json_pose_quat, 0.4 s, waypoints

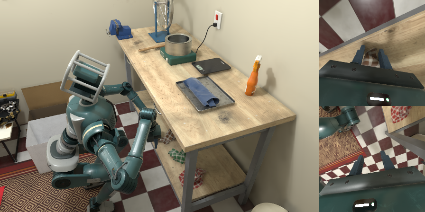R 270 -328 760, 0 1 -100, 98 -18 0, 50. L 470 177 264, 13 -11 -99, 61 79 -1, 40. Base. Camera 44 -1119 1647, 26 75 -61, 94 -34 -1
{"right": {"position": [0.270, -0.328, 0.760], "rotation": [0.003, -0.769, -0.639, -0.002], "gripper": 0.050}, "left": {"position": [0.470, 0.177, 0.264], "rotation": [0.078, 0.322, 0.943, -0.032], "gripper": 0.040}, "base": [0.000, 0.000, 0.000]}

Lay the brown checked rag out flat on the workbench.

{"left": {"position": [0.470, 0.177, 0.257]}}
